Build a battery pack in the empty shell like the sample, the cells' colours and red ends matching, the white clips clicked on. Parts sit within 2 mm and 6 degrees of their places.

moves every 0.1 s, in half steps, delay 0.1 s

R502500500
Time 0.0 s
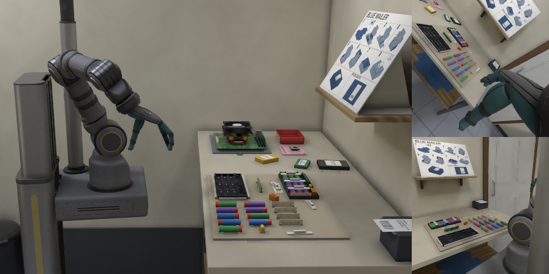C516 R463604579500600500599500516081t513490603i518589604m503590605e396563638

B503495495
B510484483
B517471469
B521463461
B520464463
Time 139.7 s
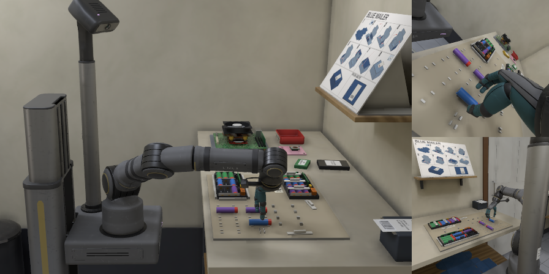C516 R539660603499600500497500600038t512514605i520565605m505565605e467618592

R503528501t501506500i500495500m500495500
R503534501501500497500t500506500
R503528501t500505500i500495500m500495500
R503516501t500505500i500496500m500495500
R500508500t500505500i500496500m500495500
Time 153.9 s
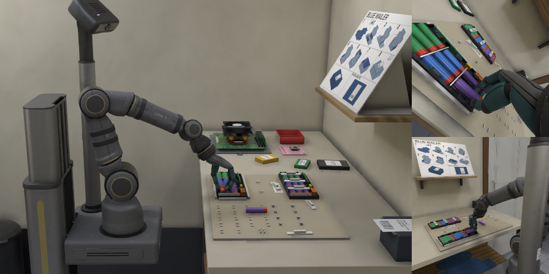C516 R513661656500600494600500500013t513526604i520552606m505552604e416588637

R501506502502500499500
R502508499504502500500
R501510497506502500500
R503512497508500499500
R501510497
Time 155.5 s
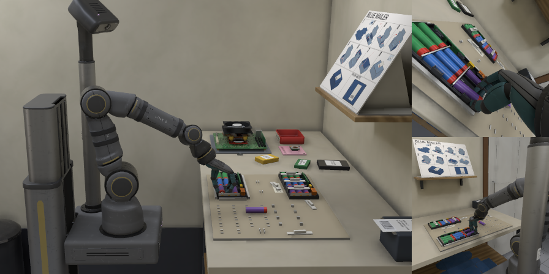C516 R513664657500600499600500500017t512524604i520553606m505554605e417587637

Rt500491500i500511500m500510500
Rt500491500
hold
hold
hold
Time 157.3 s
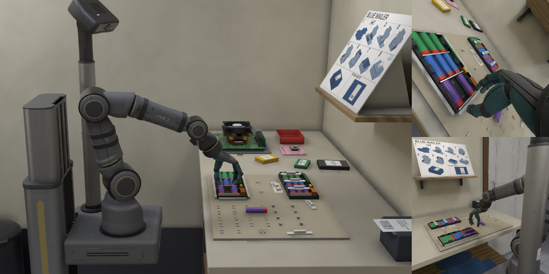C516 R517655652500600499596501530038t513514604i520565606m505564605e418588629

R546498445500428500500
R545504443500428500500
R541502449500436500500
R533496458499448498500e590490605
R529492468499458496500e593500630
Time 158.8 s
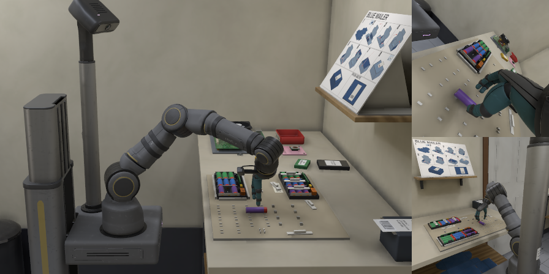C516 R539660626500600501498499600038t513514604i520565606m506564605e479603643

hold
hold
R502514499t500504500i500495499m500497500
R503528501500502500500t500505500i500493499m500495500
R504536500t500505500i500494500e510512509
R502530499t500504500i500496500m500495500
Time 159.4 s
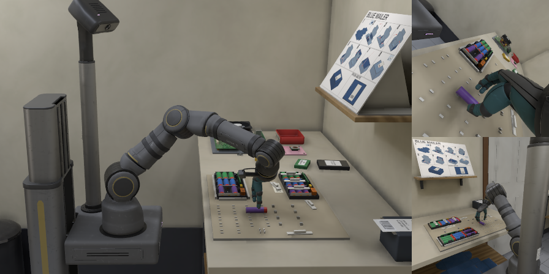C516 R539663626500600500497500600031t513517604i520560605m506561605e480605643

R502518499t500504500i500496500m500495500
R500508500t500504500i500495500
Rt500504500i500495500m500495500
Rt500504500i500495500m500495500
Rt500504500i500495500m500495500
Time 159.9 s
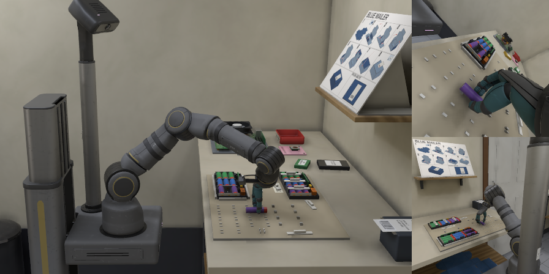C516 R540666626500600500497500600020t513522605i520554605m506555605e481606644

Rt500504500i500495500m500495500
Rt500503499i500498499m500499499
Rt500509497i499496498m499497498
Rt501515495i499494497m499494497
Rt501516495i498492497m499493497
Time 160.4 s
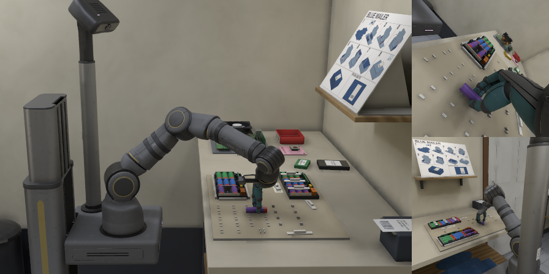C516 R540666626500600500497500600015t513524604i520551605m506552605e481605644

R499492498
R499484498m500493497
R499470498
R500460500499504498500
R495454508499518498500
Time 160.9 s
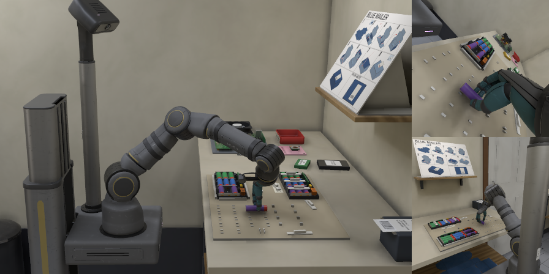C516 R540664626500600500497500600013t513526604i519551605m506551605e481605644

R489452521499534498500
R477460536499552496500
R469472550499562496500e396436530
R463484556499568496500
R463492556499568496500
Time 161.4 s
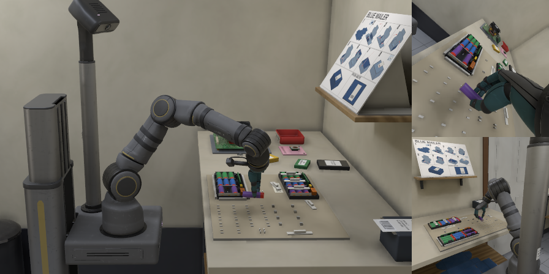C516 R536655632502600498530501595013t513526604i519551605m506551605e462592648

R465500554499564498500
R468506550499558498500e366472369
R472506551499558498500e386494365
R473496555498562494500
R470490558497568493500
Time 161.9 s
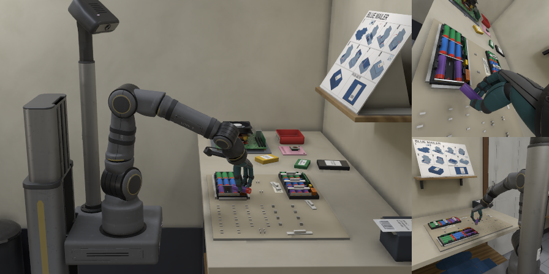C516 R528656643501600496567502574013t513526604i519551605m506551605e438586631

R469492559495570493500
R468500557496570495500
R470508556497570497500
R475516548497564499500
R482524537497554499500
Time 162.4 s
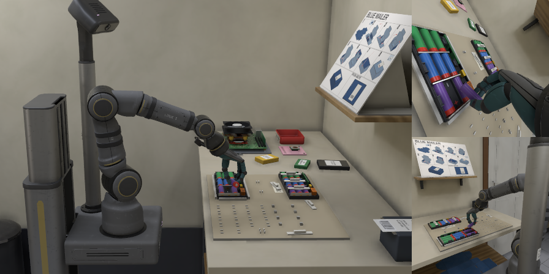C516 R521655655503600491595500530013t513526604i519551605m506551605e423587630

R489526523498538501500
R496518512500520500500
hold
hold
hold
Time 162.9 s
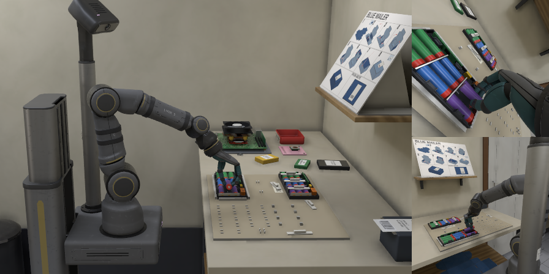C516 R519659660501599490600500504013t513526604i519551605m506551605e423586637

hold
R502504499500502500500
R502508499
R502512499
R500510500
R501508502
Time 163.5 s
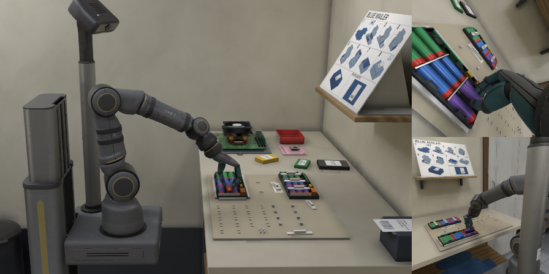C516 R519661660500599490600500503013t513526604i519551605m506551605e423586637

R501504504
R501502504502502499500
R501504502504502500500
R501506502
R502508499506500500500
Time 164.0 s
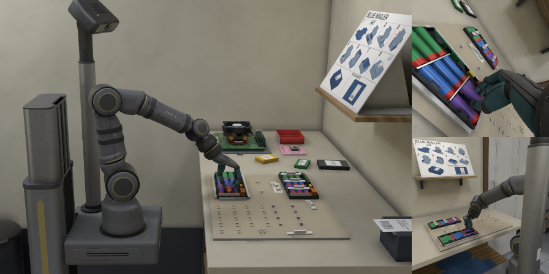C516 R519662661500600491600500502013t512526604i519551605m506551605e424586637

R502506499506500500500
R502504499506498500500
R500502500504498500500
hold
R500500500
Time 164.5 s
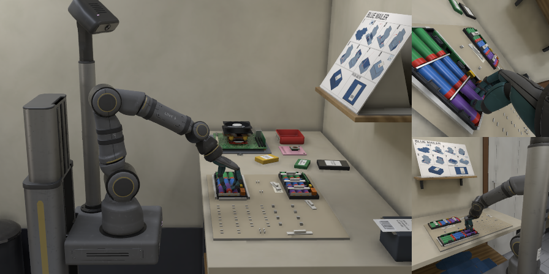C516 R519663661501600495600500502013t512526604i519551605m506551605e424586637

hold
hold
Rt503511497i500494499m499495498
Rt501504499i500498499m500498499
Rt500499500i500501500m500501500
Rt500499500
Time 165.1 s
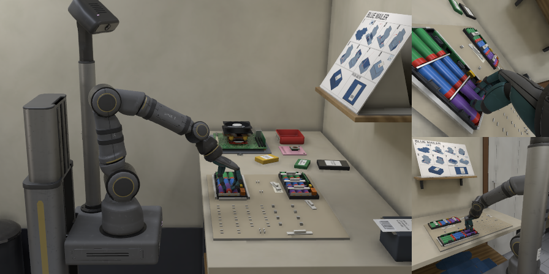C516 R519663661501600495600500503014t512525604i520551605m505552605e424586637

Rt500498500i500502500m500502500
Rt500497500i500503500m500502500
Rt500494500i500506500m500506500
Rt501492500i500507500m500506500
Rt501492500i501508500
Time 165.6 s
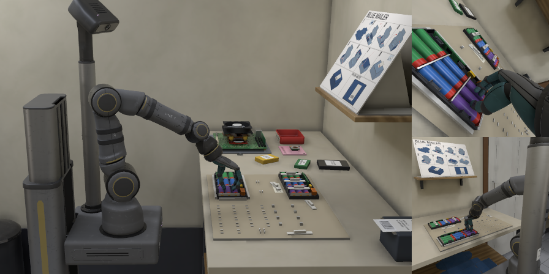C516 R519663661501600495600500503019t512524604i519554605m506556605e424586637

Rt501491501i501508501m500504501
Rt501492501
Rt501492501i501507501m500501500
Rt501492501i501507501
R502502499
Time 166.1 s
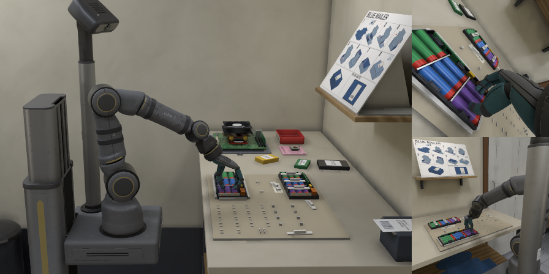C516 R519662661501600495600499503029t513518604i520559605m506560605e424586637

R502500499t501495501
R502490499t500503500i501505501
R506478498t499505500
R521466492502498499500t499506500i500499501
R543462484i499496500
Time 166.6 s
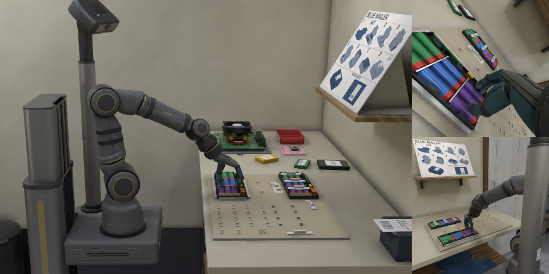C516 R519660661501600495600500503033t513516605i521564606m506560605e423586636

R578468473503494497500
R607478467503492497500
R626488460502492495500i500498500
R630496458502492495500
R631498457502492495500
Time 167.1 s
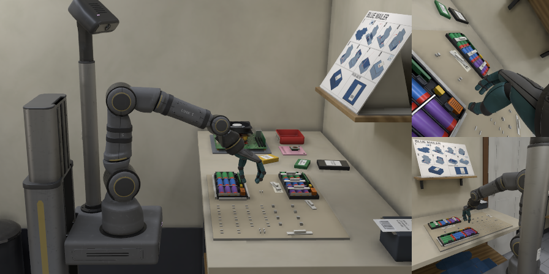C516 R539655655502600497600498507029t513519605i520560606m506560605e436585638

R631500457502492495500
R631502457502492493500
R630504458504492492500
R620510462504492494500
R608516464504492494500
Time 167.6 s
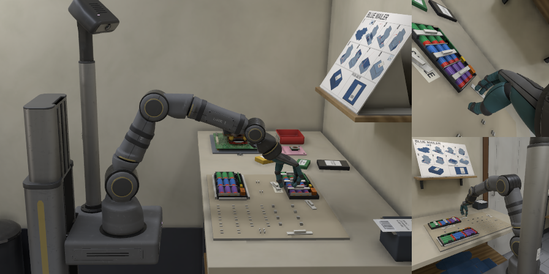C516 R568655646506600499599494514028t513519605i520559606m506560605e461591642

R583526471502492495500
R559530480502494495500
R531524491
R513512495
hold
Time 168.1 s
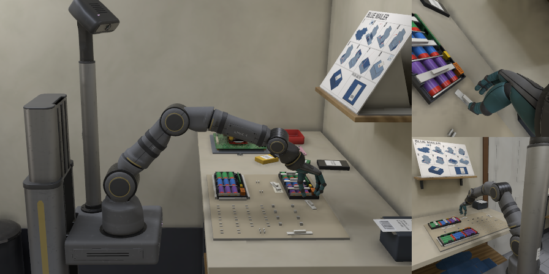C516 R583660641508600501598492518028t513519605i520559606m506560605e476601639

hold
hold
R500516500t500503500i500496500m500498501
R500532500t500505500i500493500m500496501
R502540499t500505500m500495500
R502534499t500505500i500493500m500494500
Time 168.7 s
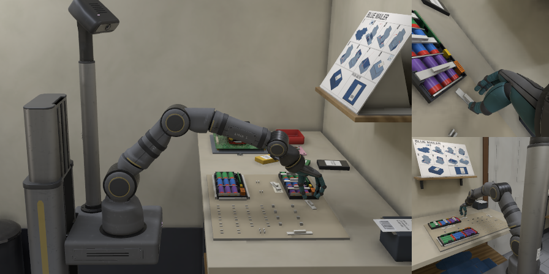C516 R583663641509600501598491518024t513521605i520556606m506558606e477601638

R500520500t500505500i500493500m500494500
Rt500505500i500493500m500495500
Rt500505500i500493500m500494500
Rt500505500i500498499m500494500
Rt500501500m500494500
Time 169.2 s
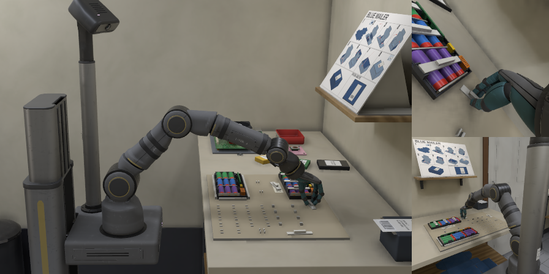C516 R583667641509600501598491518009t513528605i520547607m506550606e478602638

Rm500494500
Rt500506498i499494498m499497498
Rt501513496i498491498m499495497
Rt502518494i498489497m499493495
Rt502518494m499492496
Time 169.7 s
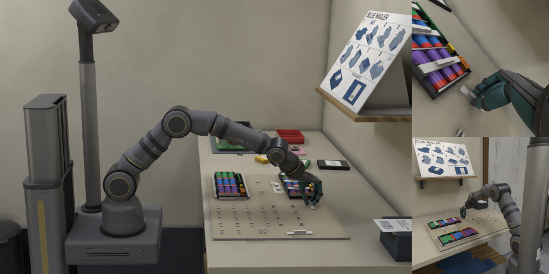C516 R583667641509600501598491518005t512529605i520545606m505546606e478602638

R499494498i497489496
R500486500
R502472499
R498460501500496500500
R481450513500484500500
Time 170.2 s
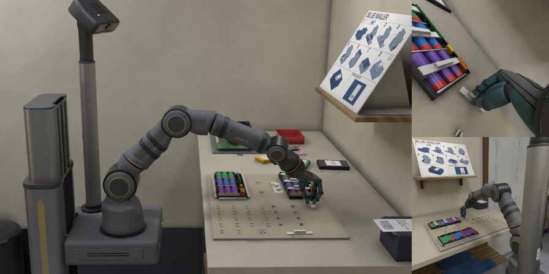C516 R583665641509600501598491518003t512530605i520545606m504546606e478602638

R462448531499470498500
R433456555497454499500
R408470575497444499500
R392482589497440497500
R386492594497438497500
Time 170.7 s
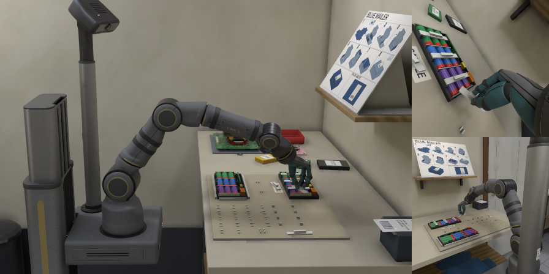C516 R573655650509600502591491541003t512530605i520545606m504546606e469595636

R386498594497438497500
R386500594497436499500
R386502594497436499500m500493496
R386502594497436497500
R387502593499438496500
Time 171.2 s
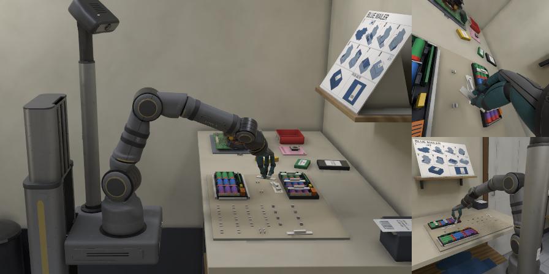C516 R548654671511599504561490578003t512530605i520545606m504546606e454588637

R389502592499438496500
R394506587499436498500
R405510578499438498500i497489495m500494497
R428516559499448498500
R450522542501460497500
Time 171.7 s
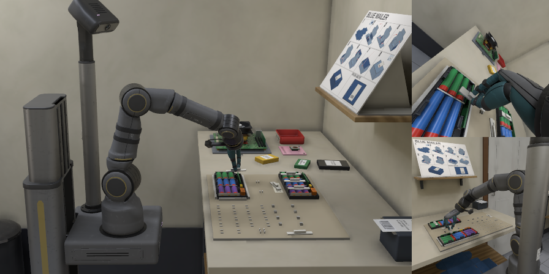C516 R524655690511599507518491598003t512530605i520545606m505546605e446586640

R474518521502476499500
hold
hold
hold
hold
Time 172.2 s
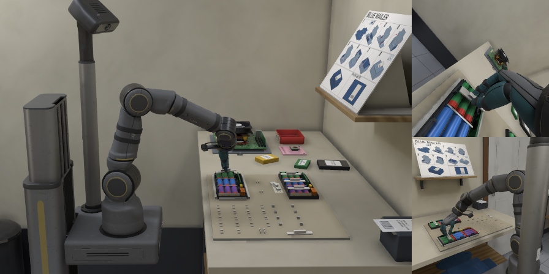C516 R517659696511599510499490600003t512530605i519544606m505546605e447586641

R502498499499502503500
R502498499497504510500
R502500499495506510500
R502504499496504508500
R500508500
R501510502
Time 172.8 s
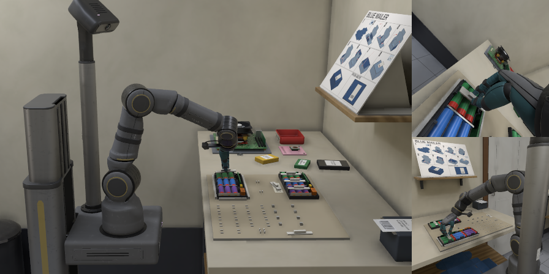C516 R517659696506600508502492600003t512530605i519544606m505546605e448587641

R501508502501500502500
R500506500
R502506499500500506500
R504506499499500515500
R506506498500500517500t502517493i498488495m500495497
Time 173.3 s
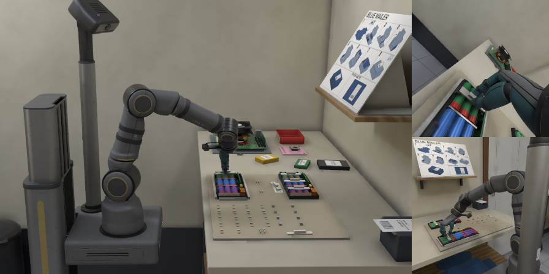C516 R517661697503600507503492600003t512530605i519544606m505546605e451587641

hold
hold
hold
R500504500t503521492i497485494m499492497
R500508500t506534481i495478489m499485493
